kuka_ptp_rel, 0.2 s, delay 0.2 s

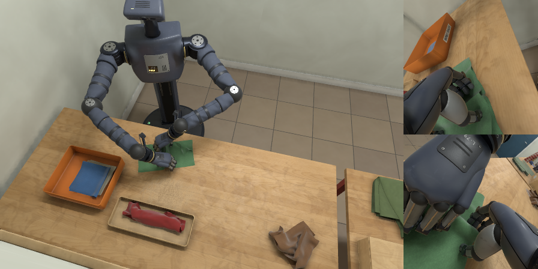R joints 84 18 -100 63 122 -54 -60, 595 -5 15, 1 0 -100, -3 100 0, 43, tips 15 16 124, 21 76 126, 4 72 125, -13 69 122, -28 72 109. L joints 76 30 -90 96 94 -51 -28, 484 -10 15, 0 -1 -100, -3 100 -1, 44, tips 15 -15 125, 21 -77 125, 4 -72 125, -12 -69 122, -28 -72 109. Torso joints 616. Base. Camera 1190 128 1219, -53 5 -85, 11 99 -1

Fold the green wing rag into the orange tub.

R: GRIP(30.0)
R: SET_thumb({thumb_x 0.0, thumb_y 2.0, thumb_z 0.1})
R: SET_index({index_x 0.0, index_y -2.1, index_z 0.0})
R: SET_middle({middle_x 0.0, middle_y -2.5, middle_z 0.0})
R: SET_ring({ring_x 0.0, ring_y -3.2, ring_z 0.0})
R: SET_little({little_x -0.1, little_y -3.0, little_z 0.0})
L: GRIP(29.1)
L: SET_thumb({thumb_x -0.1, thumb_y -2.2, thumb_z 0.1})
L: SET_index({index_x 0.0, index_y 3.1, index_z 0.0})
L: SET_middle({middle_x 0.0, middle_y 3.0, middle_z 0.0})
L: SET_ring({ring_x 0.0, ring_y 3.7, ring_z 0.0})
L: SET_little({little_x -0.1, little_y 3.0, little_z 0.0})
